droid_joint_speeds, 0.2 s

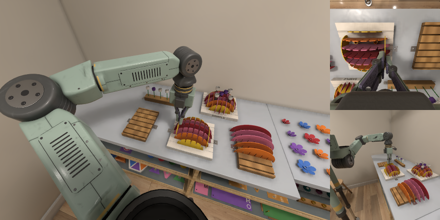R joints -52 110 76 121 65 91 -50, 603 -89 107, -1 0 -100, 36 93 0, 1. Torso joints 561. Base. Camera 238 -5 514, 72 -4 -70, -6 -100 0

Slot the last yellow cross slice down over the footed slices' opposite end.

[0.01, -0.05, 0.13, 0.06, 0.11, -0.09, -0.03, 1.00, 0.000, 0.000, 0.000, 0.00]
